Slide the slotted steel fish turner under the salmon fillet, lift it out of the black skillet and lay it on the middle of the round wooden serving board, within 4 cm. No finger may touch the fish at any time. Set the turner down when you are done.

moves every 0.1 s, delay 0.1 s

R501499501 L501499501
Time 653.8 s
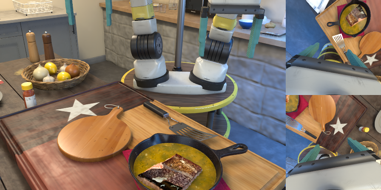C527 R457544467500600500400500509110e489486549 L552552415500600500400500509110e582494498

R498499501 L499502503499499500500
R493498501 L497506505496498499493
R486497501 L493512508492496498500
R479496500 L488518510489493497488
R471496499 L485523513486491496500
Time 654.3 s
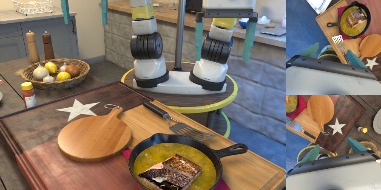C527 R453544467500600500400500509110e489486548 L550557417502600492400503504110e582492503

R466495499 L484525514485491496484
R463494499 L484525514485491496500
R461494498 L485524514484491496495
R461494499 L485524515484491496500
R463494499 L485524515485491496494
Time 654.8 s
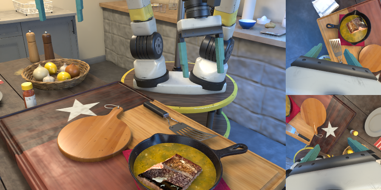C527 R431540466501600500400501509110e482488535 L540572425515592463402510483087e583487517

R466494499 L485524515485491496500
R470495499 L485524515485490496495
R478496500 L485524515485490496500
R486497500 L486524515484490496495
R493498500 L486523515484491497500
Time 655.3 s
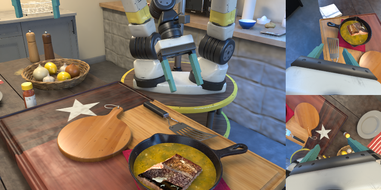C527 R417538465500600500400500509110e476491527 L532584432529578445407510465071e575488516

R498499501 L486523515484491497495
L486524516485490496500
L487524516486490496500
L488524514487492497500
L490524513488493497500
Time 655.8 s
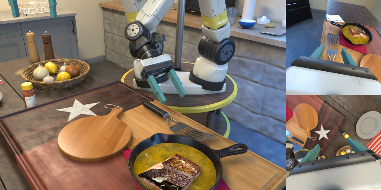C527 R415538465500600500400500509110e475491526 L523599440546556431416504446066e547496510

L493520510491494498500
L495514507494496499500
L499507504
L500502502499500500500
hold
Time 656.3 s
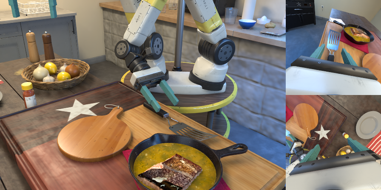C527 R415538465500600500400500509110e475491526 L521606443552547429419500441066e534502508

hold
hold
hold
R502499501
R503498502 L502499502
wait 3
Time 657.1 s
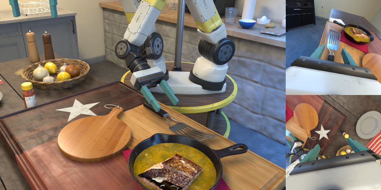C527 R416538465500600500400500509110e475491526 L521606444552547429419500441066e535502508

L501503501500500500496
L501508500500500500488
L501514500
L501517500500500500482
L502516500
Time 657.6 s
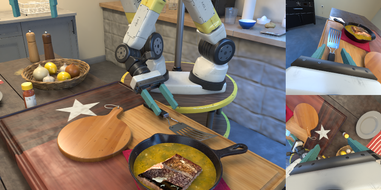C527 R415538465500600500400500509110e475491526 L521610443552547429419500441052e532504507

L502513500
L501508501
L501505501
hold
L501500501500499500497
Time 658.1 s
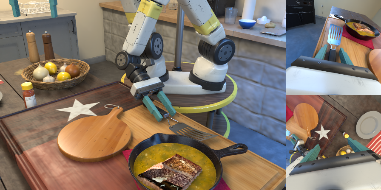C527 R415538465500600500400500509110e475491526 L521616443552547429419500441048e528508505

L501499501500499500460
L501499501500500500460
L501499501500501500460
L501499501500500500460
L501499501500500501473
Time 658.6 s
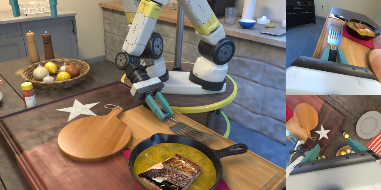C527 R416538465500600500400500509110e475491526 L521616443552547429419500441026e528508505

hold
L501499501500500500500
hold
hold
L501495501
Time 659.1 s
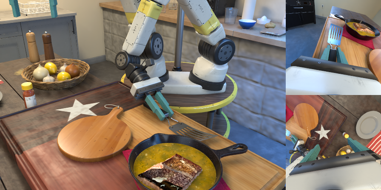C527 R415538465500600500400500509110e475491526 L521616443552547429419500441026e528508505

L502489502500501500500
L505481504502503500500
L509473506505506499500
L512470507508509499500
L514471507509512499500
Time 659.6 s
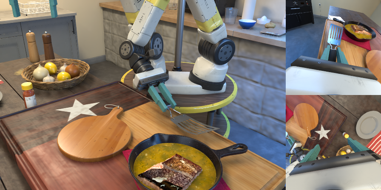C527 R416538465500600500400500509110e475491526 L523606445547551428415504447026e536501508

L514475504510513498500
L513478501511513498500
L512481498511513498500
L512482496511514498500
L511482494511514498500
